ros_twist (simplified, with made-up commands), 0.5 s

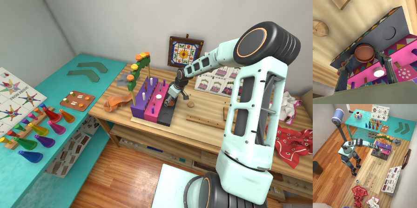R 539 230 88, 9 22 -97, -91 41 0, 71. Base. Camera -8 158 751, 59 19 -79, 30 -95 0

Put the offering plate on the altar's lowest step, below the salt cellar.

twist: {linear: {x: -0.001, y: -0.001, z: -0.021}, angular: {x: 0.00, y: 0.00, z: 0.00}}
gripper: {position: 0.065}
cmd_vel: {linear: {x: 0.000, y: 0.000}, angular: {z: 0.000}}
